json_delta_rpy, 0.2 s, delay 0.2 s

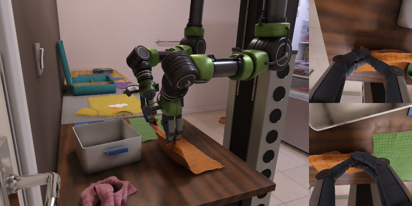R 383 8 124, -9 0 -100, 4 -100 0, 0, tips 0 -17 143, 12 -7 142, -12 -5 142. L 376 212 125, -9 0 -100, 5 -100 0, 0, tips 0 14 141, 12 9 142, -12 6 143. Base. Camera 627 792 425, -31 -91 -28, -95 32 1

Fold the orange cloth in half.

{"right": {"position": {"x": -30.6, "y": -2.2, "z": -13.0}, "rotation": {"roll": -0.1, "pitch": 0.1, "yaw": 1.4}}, "left": {"position": {"x": -35.5, "y": -3.3, "z": -14.0}, "rotation": {"roll": 2.0, "pitch": 0.6, "yaw": 1.4}}}
